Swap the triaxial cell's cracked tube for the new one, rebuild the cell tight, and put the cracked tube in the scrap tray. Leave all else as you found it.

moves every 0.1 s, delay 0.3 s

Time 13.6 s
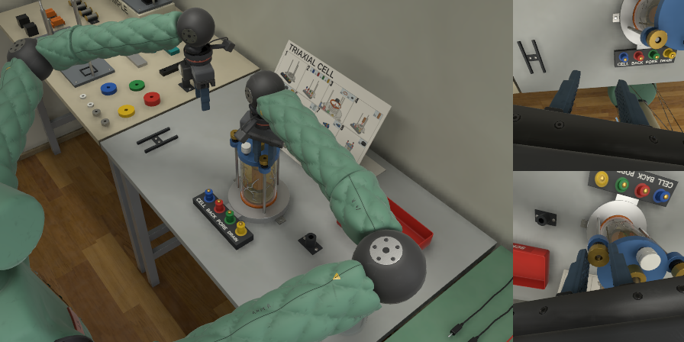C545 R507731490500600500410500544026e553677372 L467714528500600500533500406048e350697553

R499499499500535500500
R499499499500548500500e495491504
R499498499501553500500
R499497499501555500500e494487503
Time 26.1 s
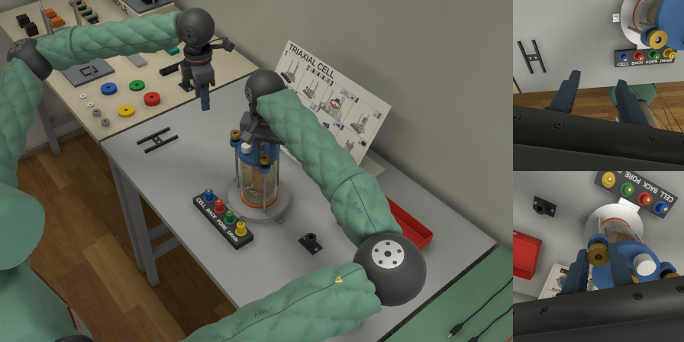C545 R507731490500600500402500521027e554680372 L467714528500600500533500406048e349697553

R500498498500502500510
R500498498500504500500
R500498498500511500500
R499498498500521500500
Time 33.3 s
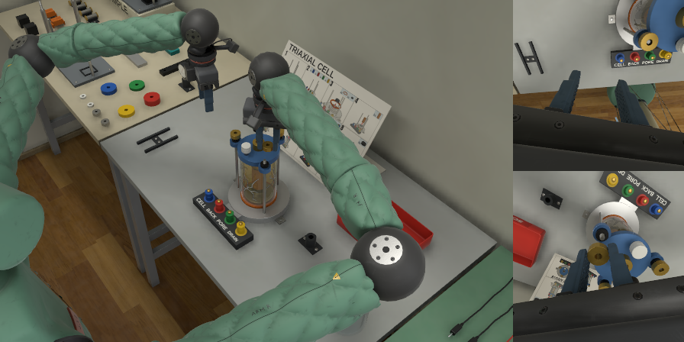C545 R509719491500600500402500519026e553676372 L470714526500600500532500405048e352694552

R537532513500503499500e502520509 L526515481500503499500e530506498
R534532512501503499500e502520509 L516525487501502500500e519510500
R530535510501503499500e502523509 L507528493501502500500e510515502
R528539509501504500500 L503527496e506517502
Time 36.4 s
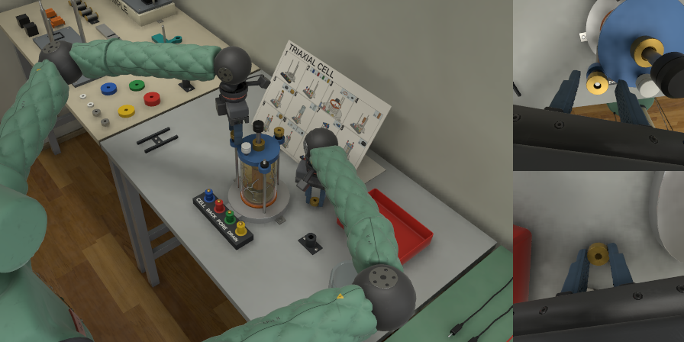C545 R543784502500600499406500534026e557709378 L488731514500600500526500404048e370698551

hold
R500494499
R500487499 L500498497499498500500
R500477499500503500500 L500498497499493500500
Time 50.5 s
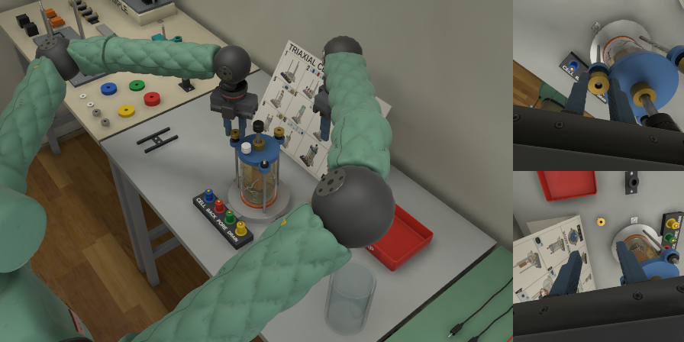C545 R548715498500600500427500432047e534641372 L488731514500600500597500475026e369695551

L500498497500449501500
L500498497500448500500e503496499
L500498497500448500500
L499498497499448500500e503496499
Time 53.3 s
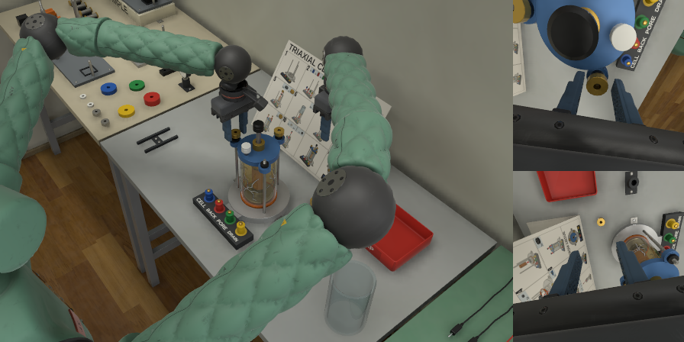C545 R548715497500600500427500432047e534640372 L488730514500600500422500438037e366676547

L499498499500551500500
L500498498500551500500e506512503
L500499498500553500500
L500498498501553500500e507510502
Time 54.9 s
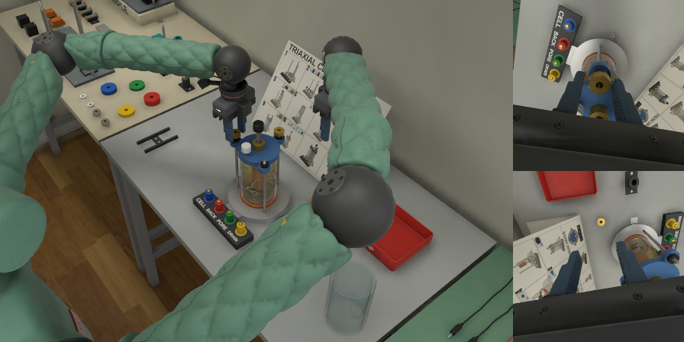C545 R548715498500600500427500432047e534641372 L488730514500600499571500571037e368690550

L500498498500552500500e507510501
L500498499500552500500
L500499499500552500500e506509501
L500499498500553499500
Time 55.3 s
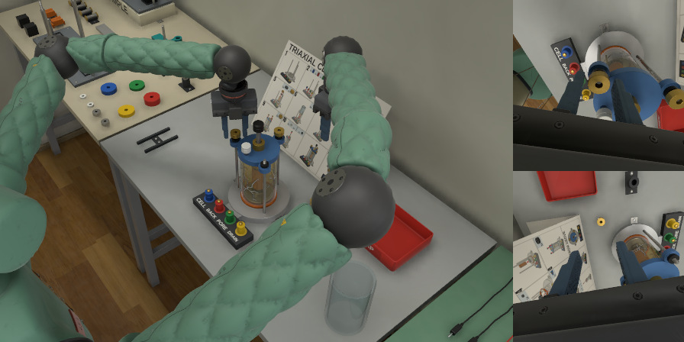C545 R548715498500600500427500432047e534641372 L488730514500600500600500501037e369694551

L500498498500548499500
L500499499500529500500e505505500
L500498499501511500500
hold
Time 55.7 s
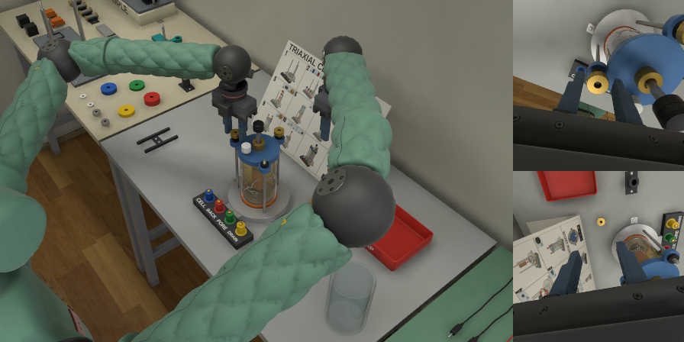C545 R548715498500600500427500432047e534640372 L488730514500600499578500437037e369697551

L499498498500500500500
hold
L500499498500499500462
L500498498500498500500
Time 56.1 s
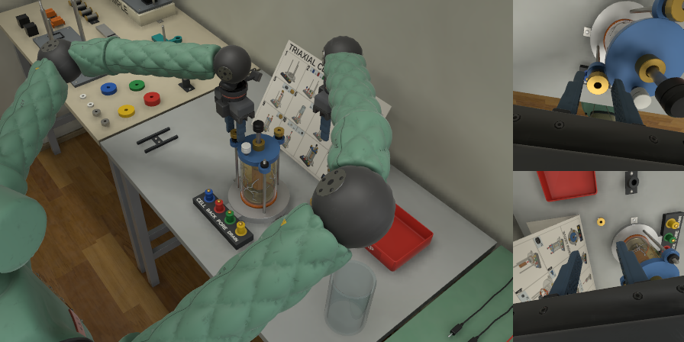C545 R548715498500600500427500432047e534641372 L488730514500600500559500419037e370697551

L500498498500496500500
L500498498500490500500
L500498498500481500500
L500498498500466500500
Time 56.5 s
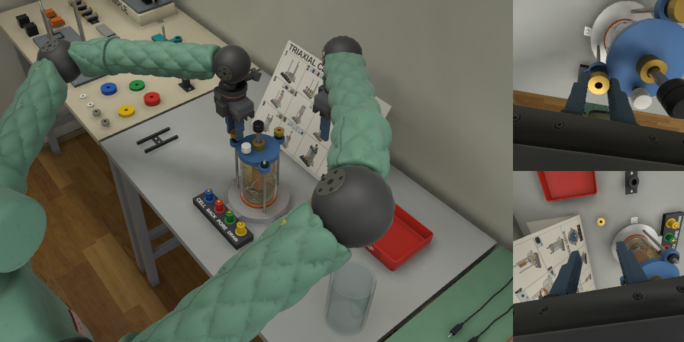C545 R548715498500600500427500432047e534641372 L488730514500600500561500420026e369697551

L500498498500454500500e504497499
L500498498500449500500
L500498498500448500500e503495499
L500498498500448500500
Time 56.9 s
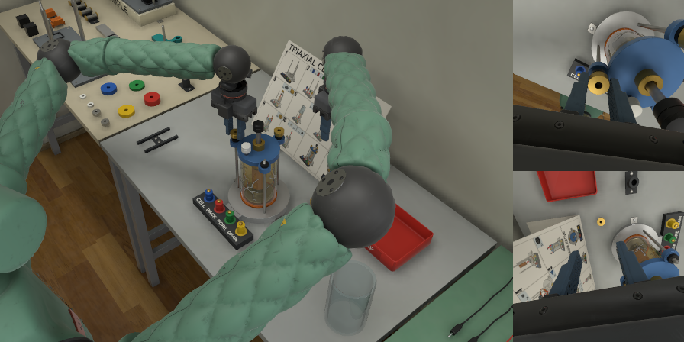C545 R548715498500600500427500432047e534641372 L488730514500600500586500448026e369697551

L500498498500448500500e503496499
L500498498500447500500
L500498498500449500500e503496499
L499498498500449500500
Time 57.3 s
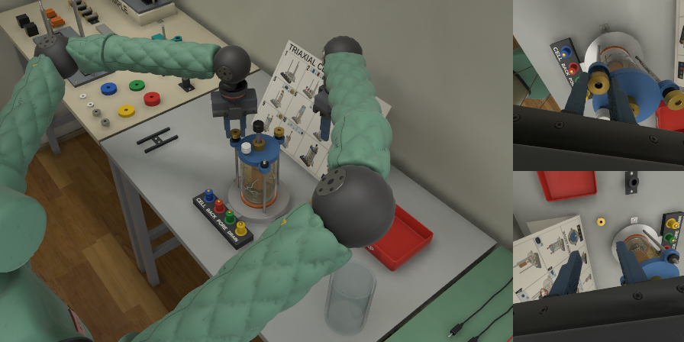C545 R548715498500600500427500432047e534640372 L488730514500600500597500523026e369694551

L499498498500448500500e503496499
L499498498499449500500
L499497497499448500500e504493498
L499497497500449500500
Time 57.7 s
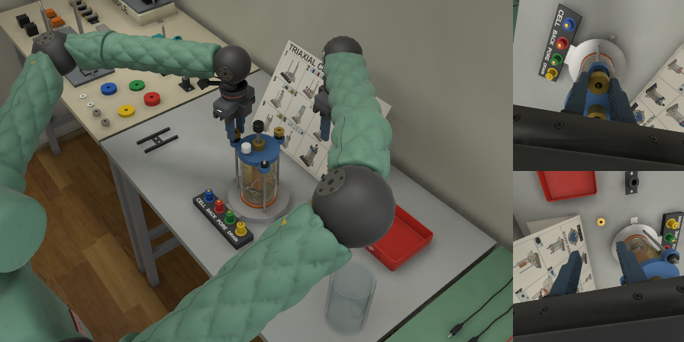C545 R548715498500600500427500432047e534640372 L488730514500600500554500584026e368691550

L499497497500448501500
L499496497499447500500e504494498
L499496497499448500500e503492498
L499496497500449500500e504493498
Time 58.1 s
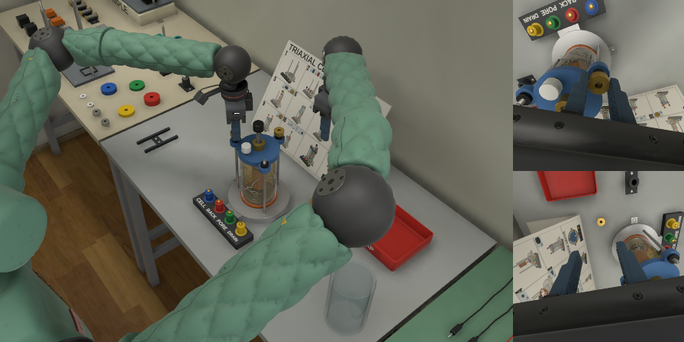C545 R548715498500600500427500432047e534640372 L488730515500600500490500599026e367687550

L499495496500449500500e505494498
L499495496499449500500e505495498
L499495496499449500500e504494498
L499494496499449500500e505492497
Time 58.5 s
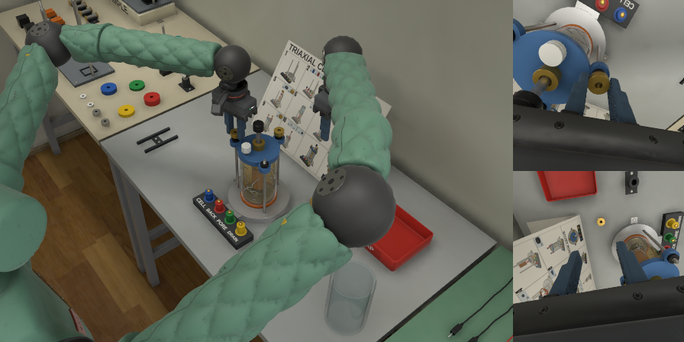C545 R548715498500600500427500432047e534640371 L488730515500600501416500555026e367683549

L500494496499448500500e505492497
L500494496499448500500e506492497
L500494496500451500500
L500497497500470500500
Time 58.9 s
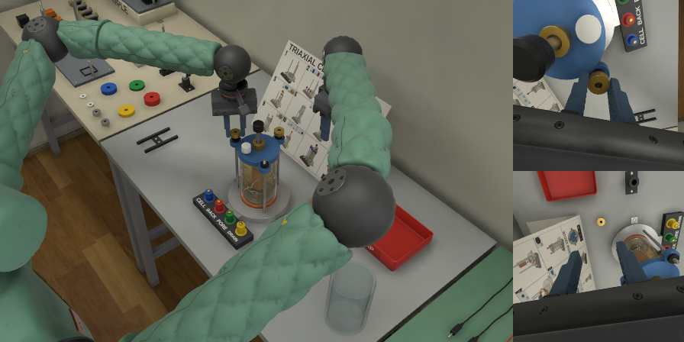C545 R548715498500600500427500432047e534640371 L488730515500600500402500482026e366679548

L500497497499490500500
hold
hold
L500490497
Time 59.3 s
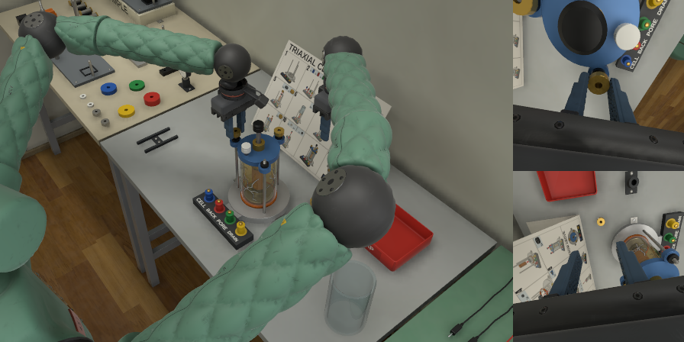C545 R548715498500600500427500432047e534640371 L488729515500600501427500432026e366675546

R499498499 L499482497500500500500
R494498502 L496475498
R486497506 L492475502
R476496513 L485486505500500500500
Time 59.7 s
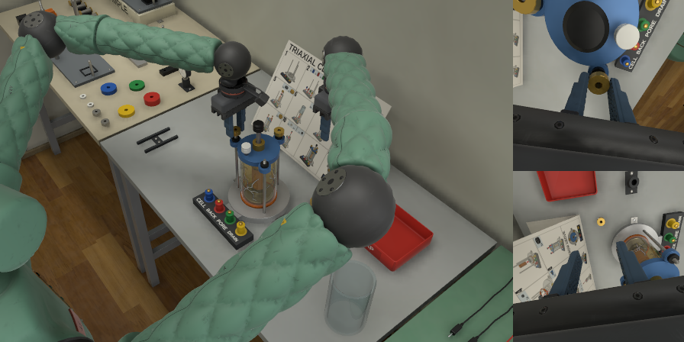C545 R548715498500600500427500432047e534640371 L488728515500600500427500432026e366674546

R466496519 L479502507500499500500e484506503
R460496522 L473518509e478513505
R459495523 L469528509e475518506
R460499522 L466534510500499500500
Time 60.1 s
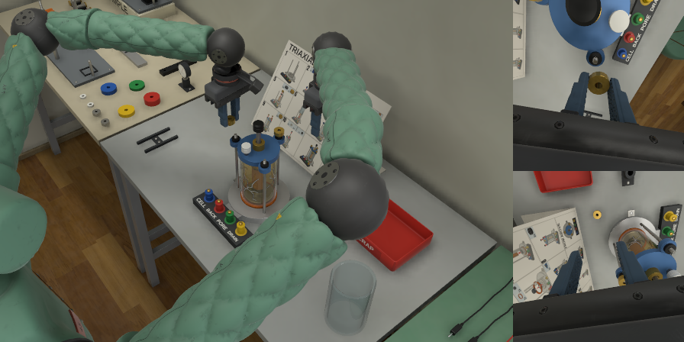C545 R541714502500600500427500432047e532640375 L483720516500600500427500431026e362672546

R463505520 L466536510
R472516515 L468536509
R482525509 L470537508
R492529503e499515519 L474540507500499501500e477522502
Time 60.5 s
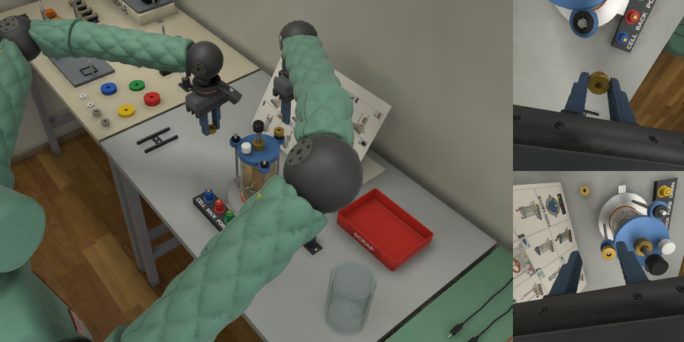C545 R524714513500600499427500432047e525638385 L470733521500600500428500430026e348679548

R497528500 L477544507e481521502
R499522499 L482545505500499500500e487521502
R499516498 L487547503e492523503
R500507498 L492546501e499520503
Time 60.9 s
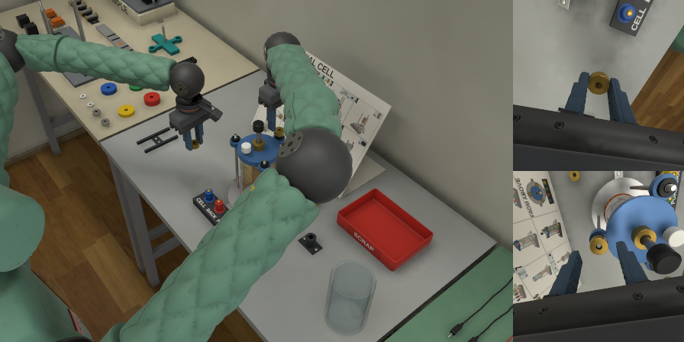C545 R517725517500600499427500432047e522641392 L458751525500600500429499430026e335689550

L496544500e506517503
L499534499
L500523498
L500516498
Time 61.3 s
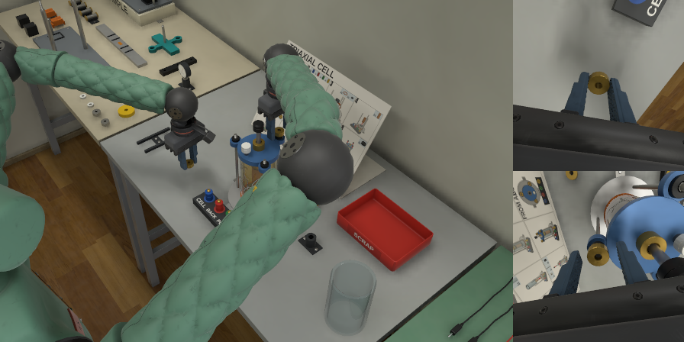C545 R517731517500600499427500432047e523643393 L452772527500600499430499429026e330697550

L500510499
L500504499
hold
hold
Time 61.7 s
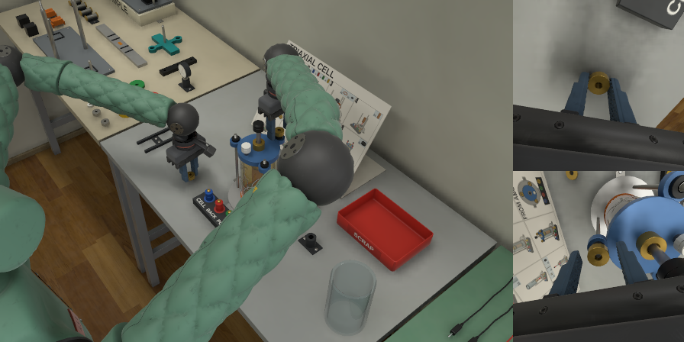C545 R517731517500600500427500432047e523643393 L452783527500600499430499429026e331702551

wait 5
R500499499500500500460 L500498499501499500526
R500498499500500500460
R500498499500500500460 L500498499500500500500
R500498498500500500463
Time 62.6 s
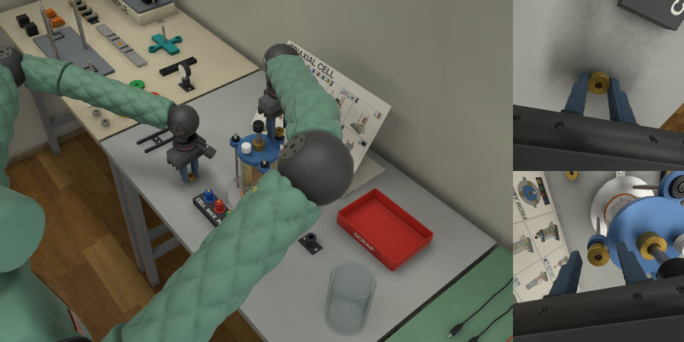C545 R517731517500600500427500432047e523643393 L452784527500600499430499429026e331702551

hold
hold
L500494499
R500499499501498500500 L500486499
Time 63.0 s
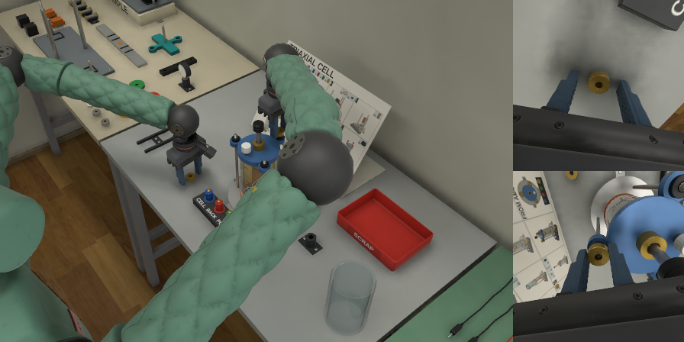C545 R517731517500600499427499432027e523643394 L453784527500600500430500429052e331702551

R500499499501493500500 L500476498500503500500
R500499499500485500500 L500466497500508500500e500490499
R500499498500473500500 L501460496500513500500e503485498
R500499498500459500500 L503458495500516500500
R501499498500450500500 L504459492500517500500
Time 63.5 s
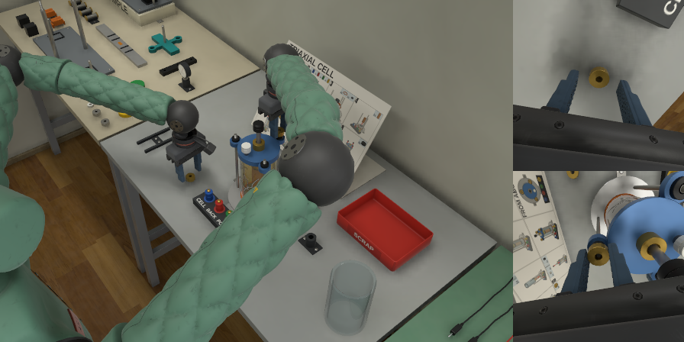C545 R517731517500600500428500431027e524644393 L452780527500600500430500429052e331701551

R501498498500446500500 L505458489500518500500
R501498499500447500500 L505461486500518500500
R501498499500447500500e511524507 L507462484500518500500e513485500
R501498499500448500500 L508464481500518500500
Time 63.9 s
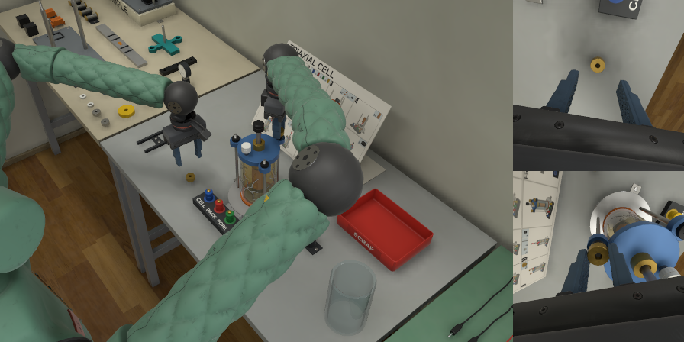C545 R516731517500600500476500403026e529650393 L453762526500600500415500447052e330695550

R501498499500449500500 L509465479500518500500
R501498499500447500500 L511465476500518500500
R500498499500448500500e506521508 L511466476500518500500
R500498499500447500500 L512465475500518500500
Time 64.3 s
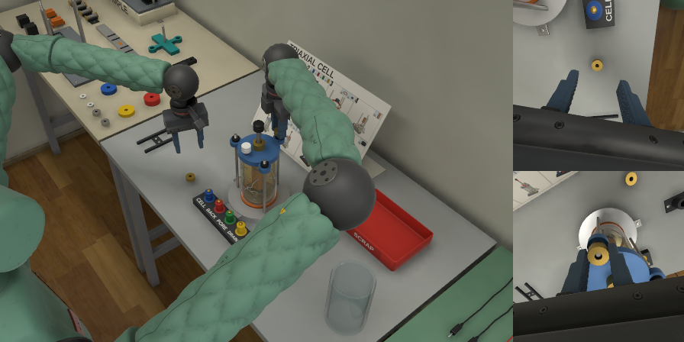C545 R516731517500600500551499414026e534657392 L456746519500600500404500472052e334688549

R500498499500448501500 L511465475500518500500e523483497
R500498499500448501500 L511466474500518500500
R500498499500447500500e503519509 L511466475500518500500
R500498500500447500500 L510471478500515500500
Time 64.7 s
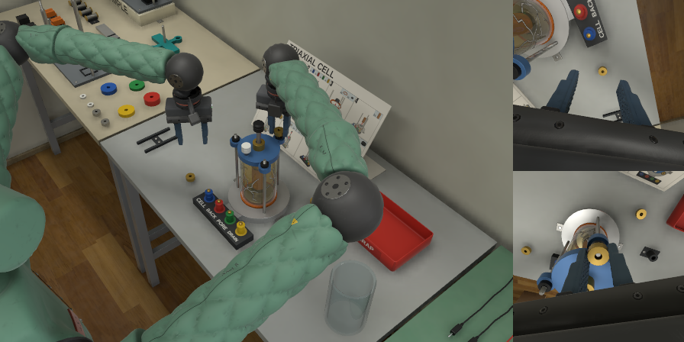C545 R517731517500600500594499466026e538664392 L460733511500600500400500496052e341681549

R500498500500447501500 L507478484500511500500
R499498500500447501500 L504486490500506500500
R499498499500447501500e502517507
R499498499500447501500 L500498498500501500500
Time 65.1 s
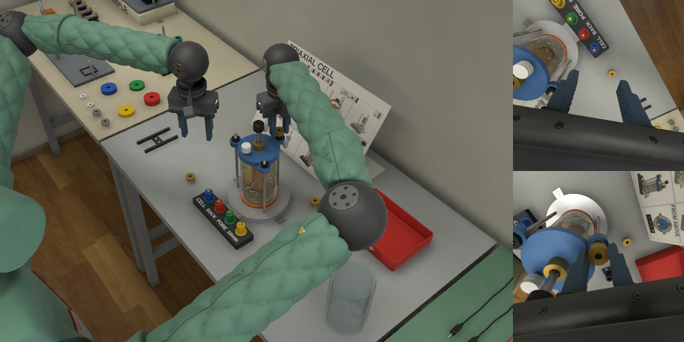C545 R517731517501600499587500550026e540670392 L465718500500600500403500524052e349674547

R499498499500448501500
R499498499500447501500
R499498499500448501500e500515508
R499498499500448500500
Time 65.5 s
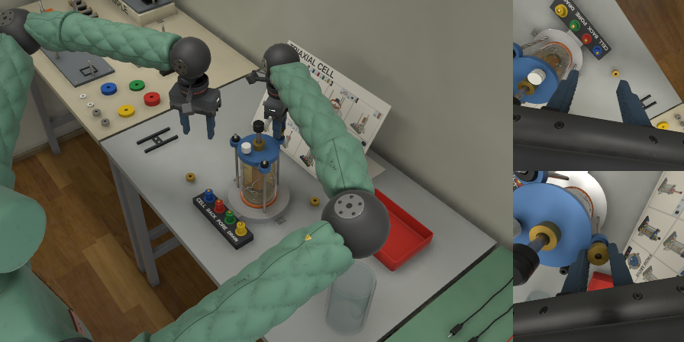C545 R517731517501600500527500596026e542676393 L467715497500600500405500530052e351673546

R499498498500448500500
R499498498500447500500
R499498498499448500500
R499498498499459500500
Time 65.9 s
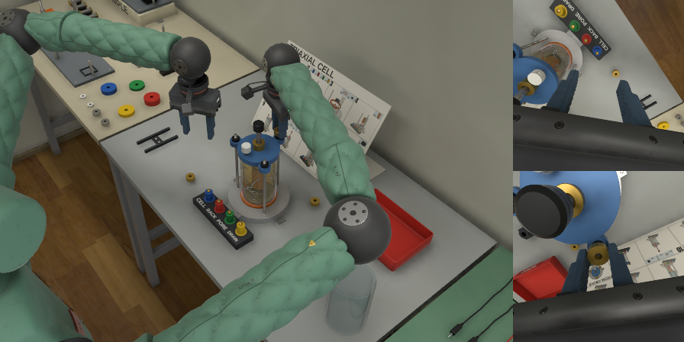C545 R517731517500600500451500587026e544680393 L467715497500600500405500530052e351673546

R499498498500481500500
R500498498500495500500
hold
hold
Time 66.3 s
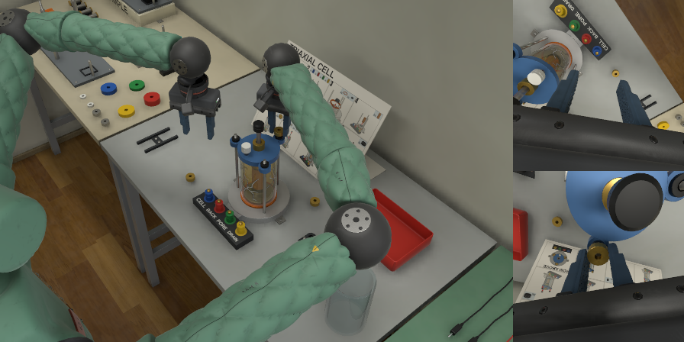C545 R517731517500600500406500533026e545685394 L467715497500600500405500530052e351673546

R500498498500502500511 L500498498500511500500
R500498498500504500500e497501506 L500498498500524500500e505507503
R500498498500511500500e496499507 L500499498500538500500
R499498498500520500500 L500499498500544500500
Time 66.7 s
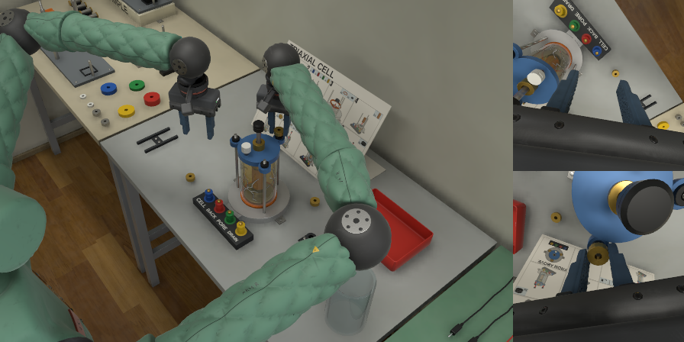C545 R517731517500600500404500529026e545686394 L466715497500600500405500530052e351673546

R499499499500534500500 L500499499500531500500
R500499499500545500500
R500499498500550500500 L500498498501502500500
R500498498500551500500e495494504
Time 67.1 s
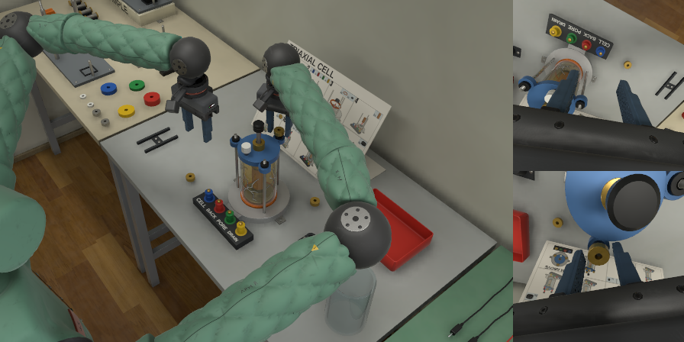C545 R517731517500600500410500545037e544684394 L466715497500600499431500572052e352676547

R500498498500552500500 L500498498500500500500
R500498498500552500500
R500499499501552500500
R500498499501552499500e494492505 L500499498
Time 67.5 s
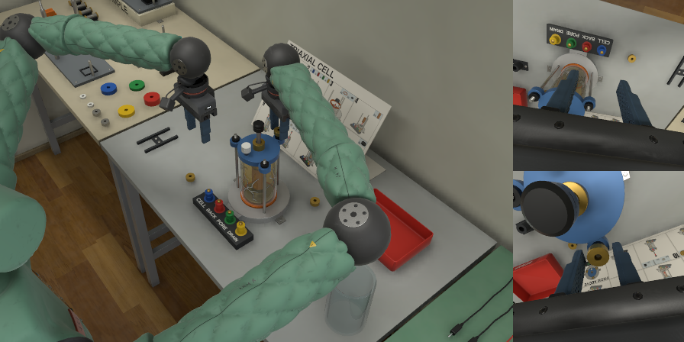C545 R517731517500600499462501592037e544680393 L467715497500600500439500579052e353677548

R500498498500551500500
R499498498500551500500
R500498499500552500500
R500498499500552500500e493491506
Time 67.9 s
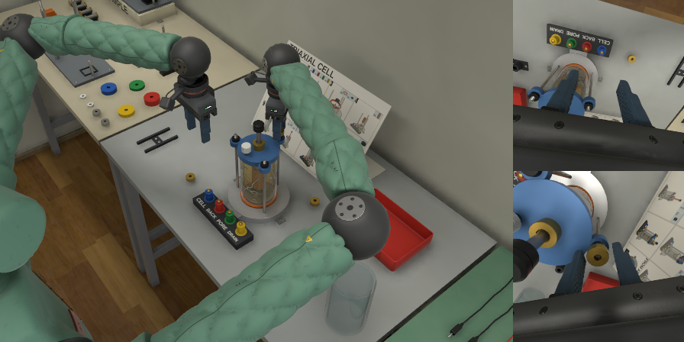C545 R517731517500600500529500596037e542676393 L467715497500600500439500579052e353677548

R499499498500551500500
R499498498501550499500
R500499498500550499500
R500498499500552500500e490490507
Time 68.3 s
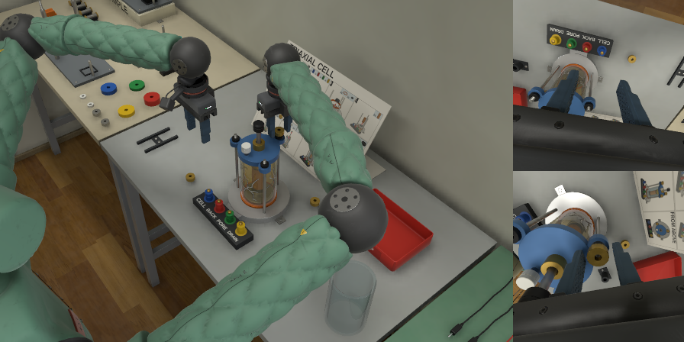C545 R517731517500600499588501548037e540670393 L466715497500600500439500579052e353677548

R500499499500552500500
R500498498501552500500
R500498498501551500500
R500498498500551500500
